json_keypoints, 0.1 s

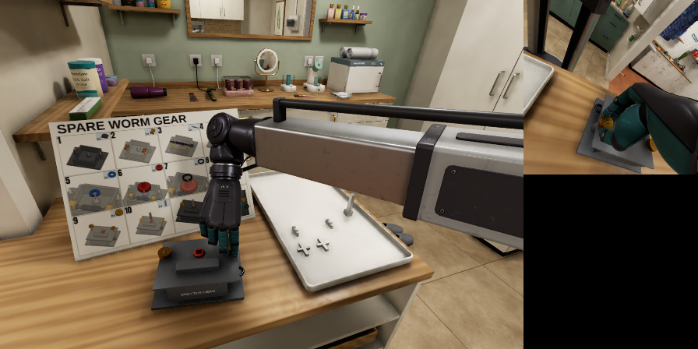R 346 546 908, 0 0 -100, -100 -4 0, 21, tips 15 27 122, 24 63 123, 7 64 123, -8 32 78, -18 32 70. Base. Camera -37 476 1297, 87 3 -50, 6 -100 4
{"arm": {"points": [346.2, 545.6, 1028.5, 366.7, 546.8, 908.5, 325.6, 545.2, 908.5], "thumb": [15.0, 27.4, 122.3], "index": [24.1, 63.4, 122.9], "middle": [6.5, 63.7, 123.0], "ring": [-8.2, 31.5, 78.4], "little": [-18.3, 32.1, 70.2]}, "base": [0.0, 0.0, 0.000]}

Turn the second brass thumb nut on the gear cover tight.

{"arm": {"points": [345.9, 546.0, 1027.9, 365.4, 546.1, 907.9, 326.8, 546.6, 907.9], "thumb": [15.5, 30.9, 121.1], "index": [23.9, 63.6, 122.9], "middle": [6.5, 59.8, 122.9], "ring": [-8.4, 31.0, 78.1], "little": [-18.1, 32.1, 70.6]}}
